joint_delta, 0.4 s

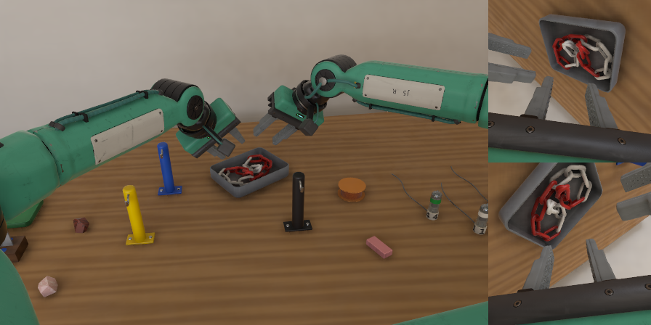R joints 86 19 -88 60 -87 46 -134, 848 -28 880, 46 51 -73, -2 83 56, 42. L joints 91 27 -95 74 91 -42 57, 813 65 887, 49 -48 -73, -2 83 -56, 42. Torso joints 504. Camera 55 190 1305, 84 -17 -52, -23 -97 -5

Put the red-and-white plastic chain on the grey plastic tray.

R542552507573507538531518 L541547519559514453514518 T497
